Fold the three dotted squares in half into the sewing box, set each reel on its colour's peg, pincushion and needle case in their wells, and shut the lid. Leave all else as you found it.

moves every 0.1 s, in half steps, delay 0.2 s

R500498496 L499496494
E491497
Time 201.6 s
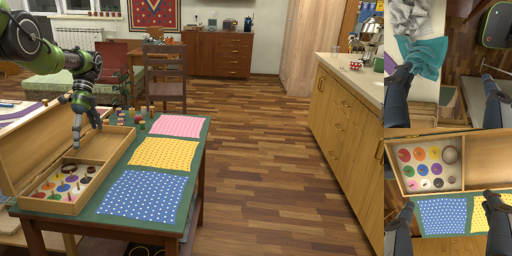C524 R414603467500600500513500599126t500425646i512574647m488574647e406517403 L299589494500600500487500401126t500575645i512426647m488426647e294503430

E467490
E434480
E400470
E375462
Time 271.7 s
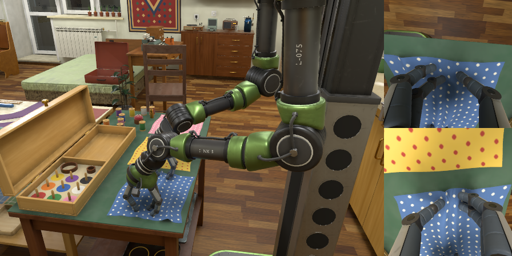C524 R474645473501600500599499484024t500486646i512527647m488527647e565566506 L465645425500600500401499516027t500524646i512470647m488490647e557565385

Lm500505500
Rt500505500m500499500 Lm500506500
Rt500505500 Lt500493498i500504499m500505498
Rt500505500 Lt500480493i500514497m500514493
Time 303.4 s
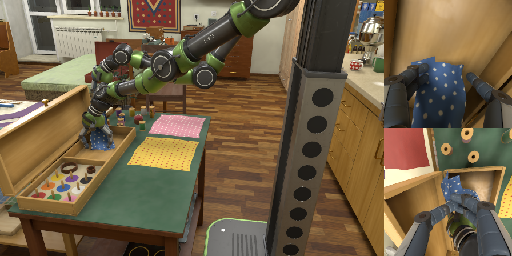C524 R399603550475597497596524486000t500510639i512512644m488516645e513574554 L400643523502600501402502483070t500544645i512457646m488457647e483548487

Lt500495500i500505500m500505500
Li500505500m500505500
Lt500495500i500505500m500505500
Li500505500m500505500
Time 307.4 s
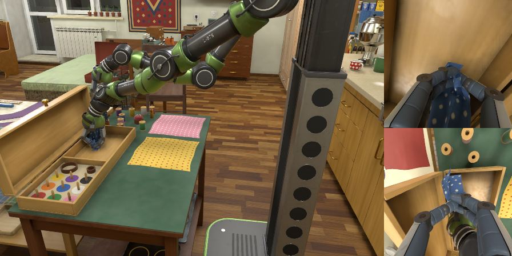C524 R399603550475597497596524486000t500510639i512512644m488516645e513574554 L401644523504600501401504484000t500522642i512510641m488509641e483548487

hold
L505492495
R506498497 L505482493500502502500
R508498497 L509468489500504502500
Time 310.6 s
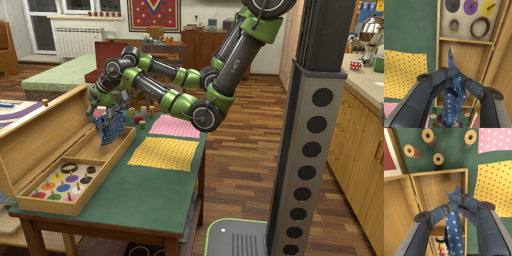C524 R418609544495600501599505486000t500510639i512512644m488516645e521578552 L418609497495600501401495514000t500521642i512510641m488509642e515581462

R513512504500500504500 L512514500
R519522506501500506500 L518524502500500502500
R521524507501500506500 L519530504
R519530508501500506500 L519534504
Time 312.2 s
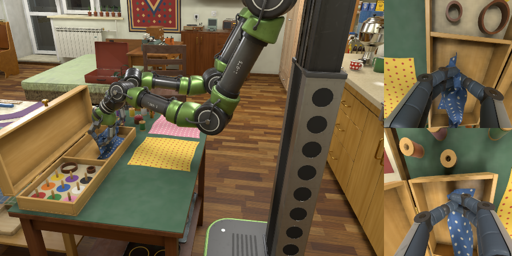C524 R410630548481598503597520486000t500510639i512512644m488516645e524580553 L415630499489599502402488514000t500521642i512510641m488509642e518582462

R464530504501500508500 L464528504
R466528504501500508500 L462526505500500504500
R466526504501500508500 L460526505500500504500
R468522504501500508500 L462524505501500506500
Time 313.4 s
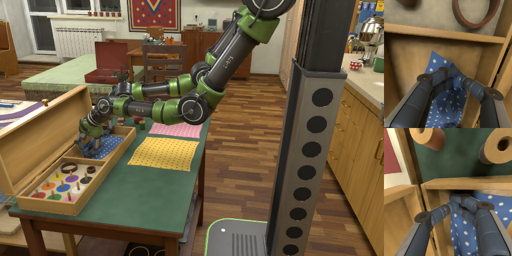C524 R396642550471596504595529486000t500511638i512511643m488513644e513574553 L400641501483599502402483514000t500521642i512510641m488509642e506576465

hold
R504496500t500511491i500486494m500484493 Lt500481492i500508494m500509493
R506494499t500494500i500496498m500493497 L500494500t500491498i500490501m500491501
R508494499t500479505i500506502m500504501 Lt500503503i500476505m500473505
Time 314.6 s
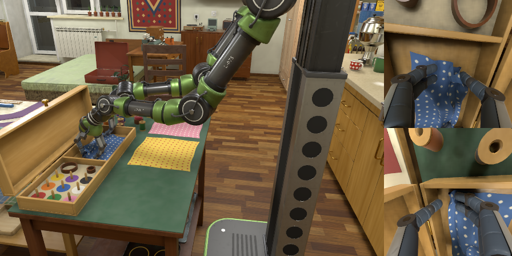C524 R397640550471596504595529486023t500481645i512521647m488521647e515575553 L400640501483598502403483514040t500529645i512472646m488472646e507576465

R502490500 L502494500
R504486500 L502490500
R504482500 L504486500
R506476499 L504478500
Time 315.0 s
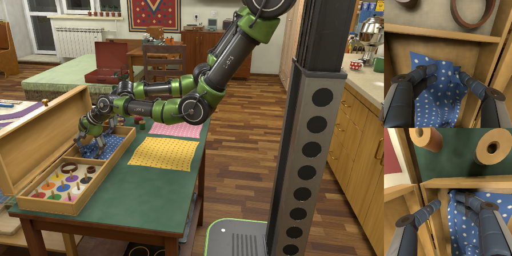C524 R398640550471596504595529486026t500478645i512521647m488521647e515575553 L400640501483598502403482514040t500529645i512472646m488472646e506576465

R508470499 L502472500
R510466499t500501500 L502466500
R512462499i500502500m500501500 L502464498
R514460498 L504460498
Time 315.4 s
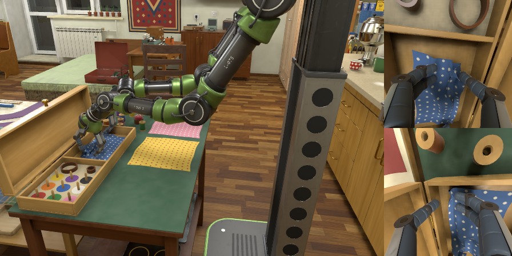C524 R399635550471596504595529486029t500475646i512521647m488521647e517576553 L400636501483598502403483514040t500529645i512472646m488472646e507577465

R520458500500500498500t500498500i500504500m500504500 L507456495t500501500m500499500
R526454501499500494500 L511452491
R531450502499500492500t500497500i500503500m500504500 L515448488i500499500m500498500
R533448504499500490500t500496500i500504500m500504500 L518446486
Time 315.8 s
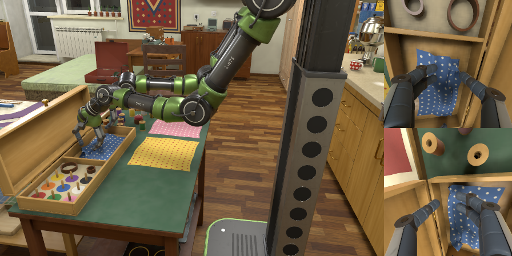C524 R401628550472596504595528486032t500474646i512524647m488524647e520578553 L400629500482598502403482514041t500530645i512472646m488472646e508577464

R535452504499500490500 L518448486t500501500
R531458504499500490500t500496500i500504500m500504500 L516456486i500499500
R527466503499500492500i500503500 L515466488
R516478502 L509478493
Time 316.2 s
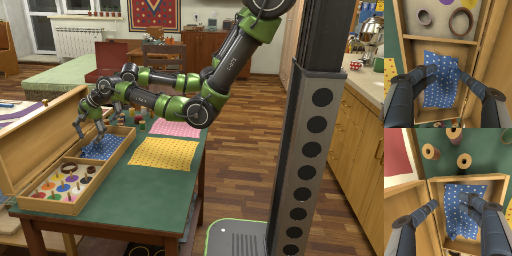C524 R407620550477597503596523486040t500470646i512528647m488528647e522579554 L403620498482598502403482514043t500531645i512471646m488470646e511579463

hold
hold
hold
R496504499500500496500 L497504504500500498500
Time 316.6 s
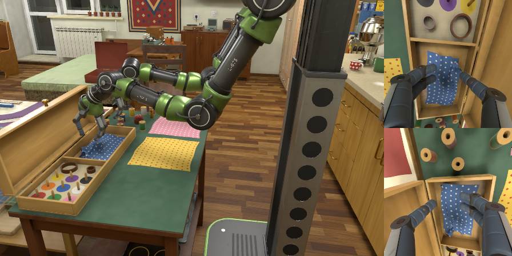C524 R409618551479598503597521486044t500469646i512530647m488530647e523579554 L404618497483598502403483514043t500531645i512470646m488470646e511579463

R492512497499500492500 L491512509499500494500t500501500i500499500m500499500
R485522496499500488500 L484522514499500490500
R481528494498500486500 L478528517499500488500
R477534493498500484500 L474534517498500486500i500499500
R477536491498500482500t500501500i500499500m500499500 L474536519498500486500t500501500m500499500
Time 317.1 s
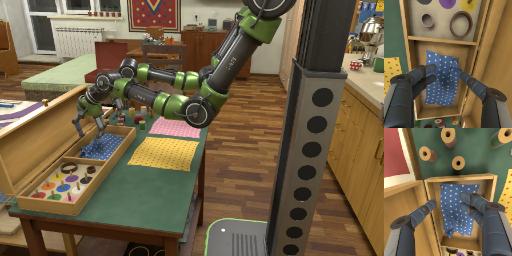C524 R407620550484599502598516486044t500469646i512530647m488530647e518577553 L402620498486599502402486514045t500532645i512470646m488470646e507576465

R477538493498500482500 L474538519498500486500
R479538493498500484500 L476538519498500486500
R481536494499500488500 L482538514499500488500
R485536496499500490500 L485536510499500492500
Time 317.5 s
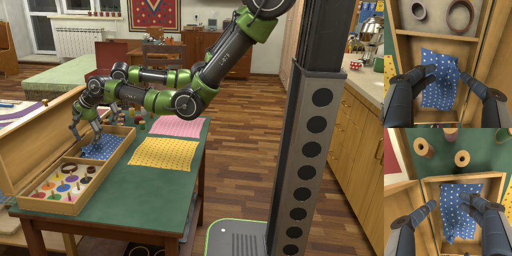C524 R403627549494600501599506486043t500469646i512529647m488529647e509571553 L398627502495600500401495514046t500532645i512469646m488469646e498570468

R490536499 L493536505
R494534501500500496500 L494534503500500498500
R498534500 L498536500500500498500
R498536500500500498500 L498534500
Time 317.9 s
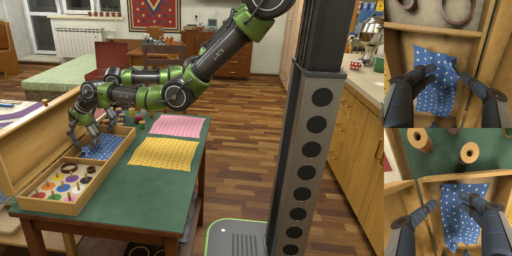C524 R400634548500600500599500486042t500470646i512529647m488529647e503566552 L395634503500600500401500514046t500532645i512469646m488469646e492565470

R498536500 L500534498500500498500
R498532500 L498532498
R500534500 L500530498
R502540500t500494501 L498528500
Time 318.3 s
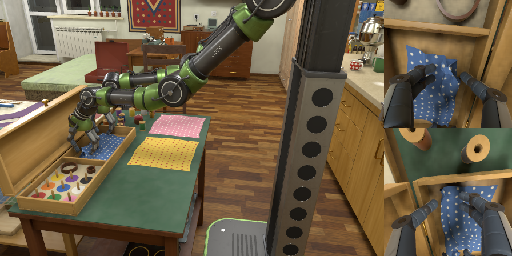C524 R399638548500600500599500486038t500474645i512529647m488529647e501564552 L394639504501600499401501514045t500531645i512469646m488469646e489562471

R502540502499500492500t500492502 L494522501t500504501
R502532502t500490502 Lt500505501
Rt500488502 Lt500505501
Rt500487502 Lt500507501
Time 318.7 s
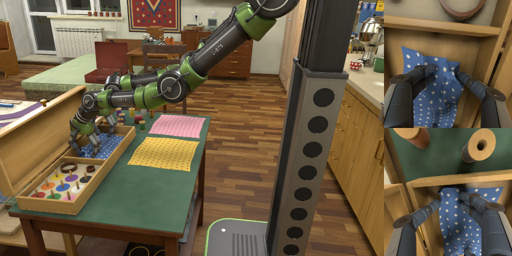C524 R400642548499600500599501486035t500477644i512529647m488529647e500563552 L395642504500600500401500515043t500529645i512469646m488469646e488561472

Rt500486502
Rt500485502i500501500 Lt500508501
Rt500500502i500495500m500494500 L500510500t500497501i500504501m500504501
R500512502t500503501 L502510500t500496500
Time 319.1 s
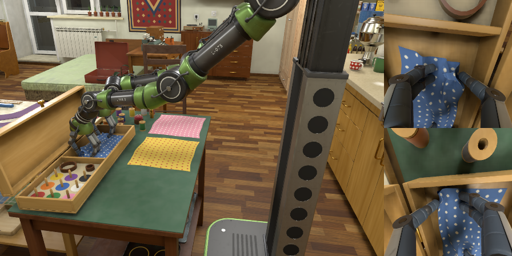C524 R400642548499600500599501486037t500475645i512528647m488528647e500564552 L395642504500600500401500515044t500530645i512469646m488469646e488561472

R502512502i500495500 L504510500t500495500i500504500m500504500
Rt500503501i500495500m500494500 L504506498t500495500i500505500m500505500
Rt500503501i500495500m500494500 Lt500496501i500506500m500506500
Rt500503501i500495500m500494500 Lt500496500i500505500m500505500
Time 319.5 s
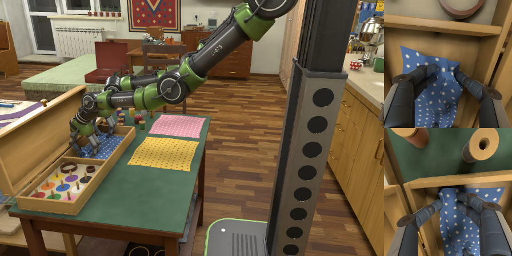C524 R400642548499600500599501486023t500482644i512523647m488523647e501564552 L395643504500600500401500515032t500523645i512473647m488473647e489562471

Rt500503501i500495500m500494500 Lt500495500i500505500m500505500
Rt500503501i500495500m500494500 Lt500495500i500505500m500505500
Rt500504501i500495500m500494500 Lt500495500i500505500m500505500
Rt500505500i500495500m500494500 Lt500495500i500505500m500505500
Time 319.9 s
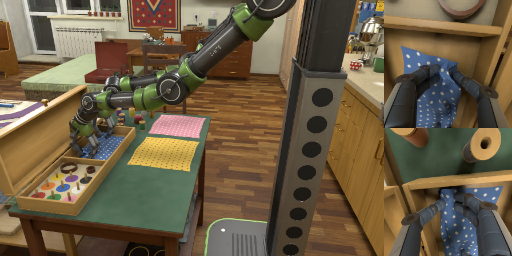C524 R400643548501600500599499486012t500487645i512518647m488516647e500564552 L395643503501600499401501515022t500518645i512479647m488479647e489562471

Rt500506500i500495500m500494500 Lt500495500i500505500m500506500
Rt500506500i500495500m500493500 Lt500495500i500505500m500506500
Rt500506499i500494500m500493499 Lt500495500i500505500m500506500
Rt500507499i500494500m500495499 Lt500495500i500506500m500506500
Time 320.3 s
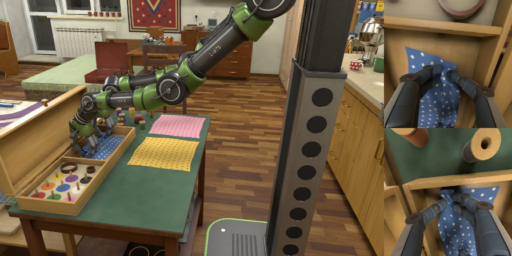C524 R400643548502600500599498486004t500492646i512513647m488513648e499563552 L395643503501600499401501515012t500513646i512484647m488483647e489562471

Rt500503499i500494500m500498499 Lt500495500i500506500m500506500
Ri500493499 Lt500494500i500506500m500507500
Ri500492499 Lt500494499i500506499m500507499
Rt500510496i500493497m500492497 L504502500t500495499i500507499m500508499
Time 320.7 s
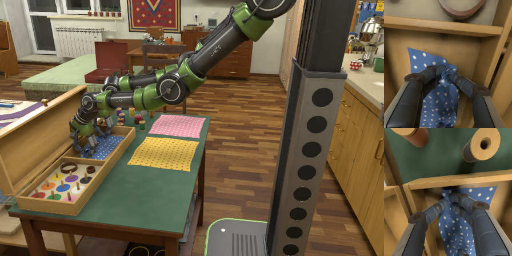C524 R400643548502600500599498486000t500493647i512509648m488512648e499563552 L395643503501600499401502515003t500509646i512489647m488488648e489562471

Rt500522488i500484492m500483492 Lt500498499i500507499m500503499
Rt500531479i500476486m500475487 Li500507499
Rt500532477i500474485m500475486 Lt500489495i500508496m500509496
Rt500531478 Lt500477487i500516491m500519491
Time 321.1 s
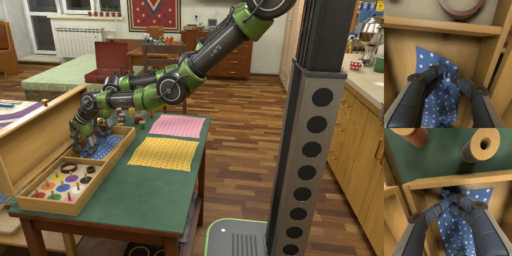C524 R400643548502600500599498486000t500495646i512507647m488506645e499563552 L395643503501600499401502515000t500508647i512492648m488490648e489562471

Ri500475486 Lt500467479i500524486m500527486
Rm500479489 Lt500466477i500526485m500527485
Lt500467478
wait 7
R508496501500500500500 L506494499
R510488501 L508486499
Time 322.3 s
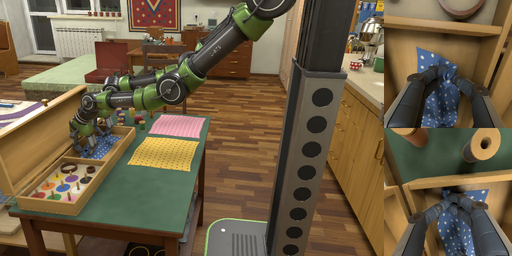C524 R400643548502600500599498486000t500496645i512507647m488505645e499563552 L395643503501600499401501515000t500507646i512492647m488493647e489562471

R512478499500500502500 L510476499
R510468499m500479488 L510468499502500502500
R514460498500500504500 L512462499
R514456498 L514458496500500504500
